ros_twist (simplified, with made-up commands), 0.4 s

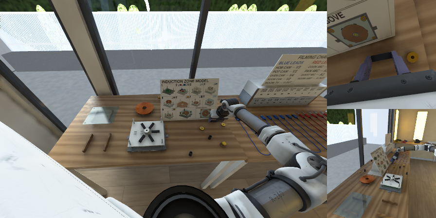R 866 -59 40, 31 14 -94, 41 -91 0, 49. Base. Camera 245 36 629, 66 32 -68, 44 -90 0

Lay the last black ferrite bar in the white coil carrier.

twist: {linear: {x: -0.102, y: 0.125, z: 0.104}, angular: {x: 0.00, y: -0.01, z: 0.02}}
gripper: {position: 0.039}
cmd_vel: {linear: {x: 0.000, y: 0.000}, angular: {z: 0.000}}
